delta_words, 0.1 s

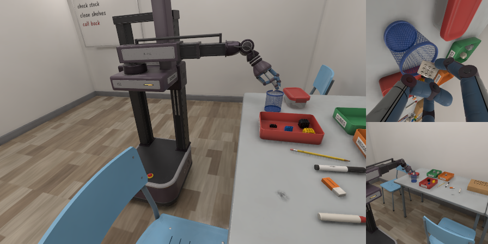R 439 331 919, 52 76 -40, 60 -65 -47, 35, tips 0 29 102, 20 12 148, -19 16 148. Camera 455, -4 47 88, 100 8 0

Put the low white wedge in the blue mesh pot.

R left 1 down 2 away 1 tipaway 0 close 15t500500500i483498494m517496493
